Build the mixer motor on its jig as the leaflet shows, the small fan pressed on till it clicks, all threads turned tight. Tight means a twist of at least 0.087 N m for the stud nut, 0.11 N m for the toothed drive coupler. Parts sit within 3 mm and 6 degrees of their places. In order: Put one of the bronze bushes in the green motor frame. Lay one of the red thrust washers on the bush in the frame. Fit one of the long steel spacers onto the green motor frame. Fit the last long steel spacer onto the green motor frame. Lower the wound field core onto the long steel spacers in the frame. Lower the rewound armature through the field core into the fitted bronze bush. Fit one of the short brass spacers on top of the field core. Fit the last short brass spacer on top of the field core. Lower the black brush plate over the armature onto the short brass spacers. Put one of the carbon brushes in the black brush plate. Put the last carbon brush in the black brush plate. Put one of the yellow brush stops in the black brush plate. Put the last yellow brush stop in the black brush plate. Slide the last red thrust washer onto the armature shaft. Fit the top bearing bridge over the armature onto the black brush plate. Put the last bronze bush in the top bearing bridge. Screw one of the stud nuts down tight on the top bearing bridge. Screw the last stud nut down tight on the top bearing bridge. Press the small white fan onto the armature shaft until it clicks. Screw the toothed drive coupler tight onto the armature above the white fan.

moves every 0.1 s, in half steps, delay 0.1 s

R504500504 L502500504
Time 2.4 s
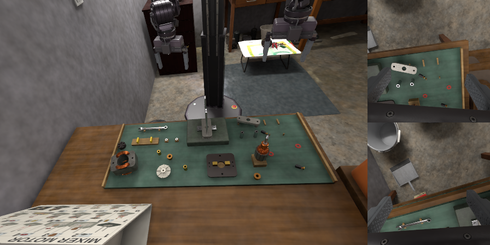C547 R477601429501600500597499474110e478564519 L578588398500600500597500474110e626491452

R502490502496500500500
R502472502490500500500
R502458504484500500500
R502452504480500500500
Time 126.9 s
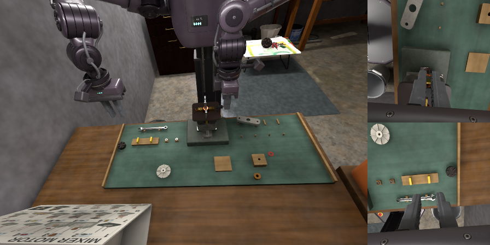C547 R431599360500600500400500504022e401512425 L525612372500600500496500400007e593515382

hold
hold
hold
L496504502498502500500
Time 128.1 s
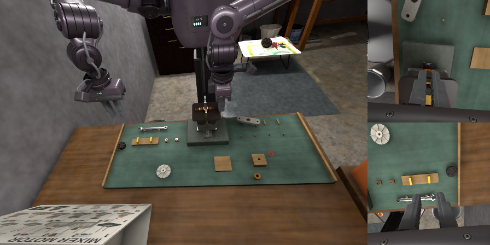C547 R432599360500600500400500504022e401512425 L522615372501600500495500400007e589517381

L486498502
L484500502
L486500502
hold
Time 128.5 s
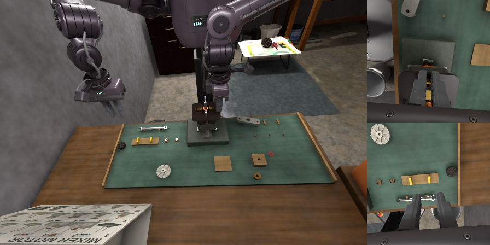C547 R431599360500600500400500504022e401512425 L518615372501600500495500400007e586517380

hold
hold
hold
L500498502500500500509
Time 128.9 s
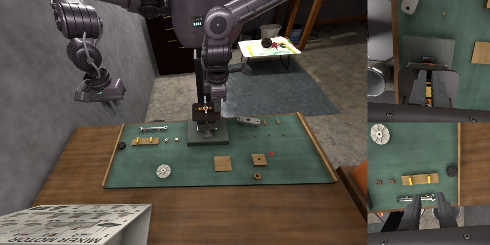C547 R432599360500600500400500504022e401512425 L518615372501600499495500400007e586517380

hold
hold
hold
R504500504500496500516 L504496502
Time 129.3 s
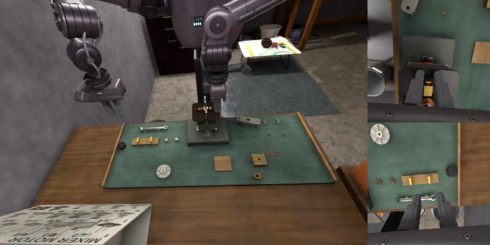C547 R432599360500600500400500504022e401512425 L518615372501600500495500400016e585517380

R508514506500482500500 L504476502
R514530508500464500500 L508458502500504500500
R520544512500448500500 L536460492500520500500
R524554514500436500500e500528480 L570470481500538500500
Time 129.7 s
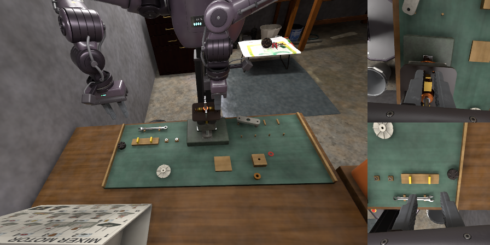C547 R433604361500600500401500484038e401513424 L519609372501600500491500400016e590513382

R526560514500430500500e496542478 L588476477500548502500e570478533
R528560514500428500500e500536478 L592482475500550502500e568480535
R526560514498428500500e502534478 L592484475500550500500
R524560514498430500500e502542478 L590484477500552498500
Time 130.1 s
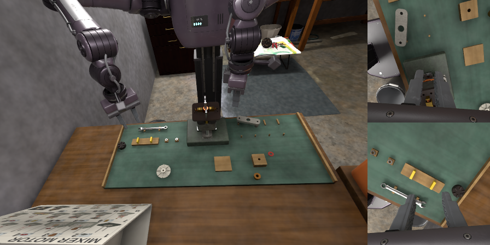C547 R438616363500600501420500440038e401519420 L536605366500600499461499408016e603510388

R524560516500430500500e504540478 L590482477500552498500
R524560514500428498500e506540478 L590482475500550500500
R524556512500432498500e508536478 L584486477500548500500
R522552512500440500500e508536480 L576488479500544500500
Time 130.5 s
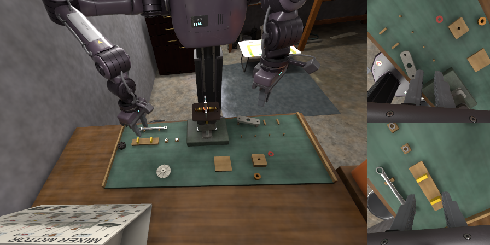C547 R444630365500600500463500407038e401528416 L555601360500600500428500430016e616508397

R514544510498460500500e506532486 L558490485500534498500
R506536506498480500500e504526490 L540492492500522498500
R502520504500492500500e504516492 L520494496500512500500
hold
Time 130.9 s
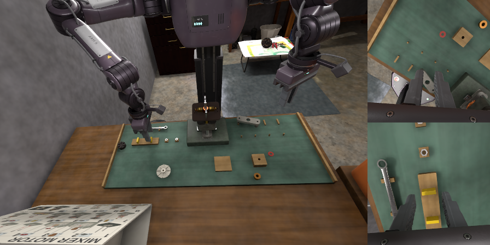C547 R447641367500600500495500400038e402536413 L569599356500600500412500452016e623508403

L500498502
R500498502
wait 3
R498500502 L498500502
hold
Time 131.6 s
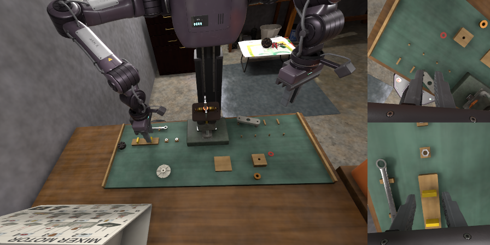C547 R447641367500600500496500400038e402536413 L569599355500600500412500453016e623508403

hold
L500498502
hold
R502506500
R502518500
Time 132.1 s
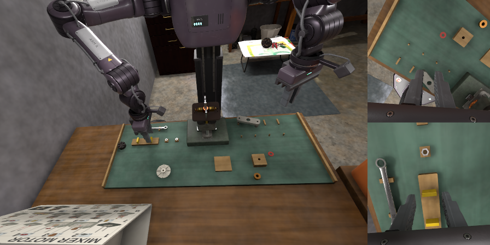C547 R447642367500600500496500400038e402536413 L569599355500600500412500453016e622508403

R502524502498500500500
R502522502
R500514502
R500506502
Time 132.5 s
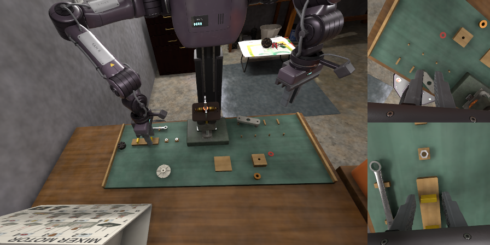C547 R447646367500600499496499400038e403538412 L569599355500600500412500453016e622508403

hold
hold
R500498502500500500481
hold
hold
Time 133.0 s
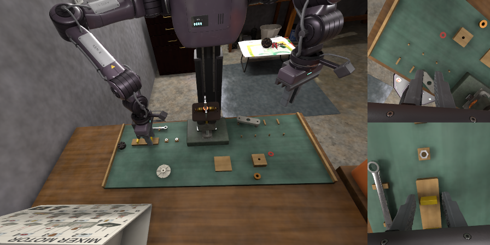C547 R447647367500600499496499400038e403538412 L569599355500600500412500453016e622508403

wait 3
R502498502500500500495
hold
hold
R508474502
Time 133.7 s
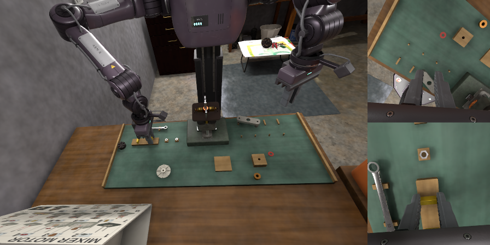C547 R447647367500600500496500400023e403538412 L569599355500600500412500453016e622508403

R518448504
R540430508
R556420511
R568420511
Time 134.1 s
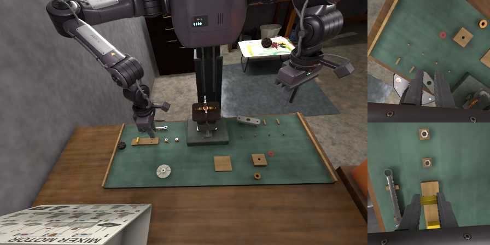C547 R453635367500600499495499400023e403535412 L569599355500600500412500453016e622507403

R576426511
R582434513e548452461
R586440515e560444459
R590446517500498500500e566446461
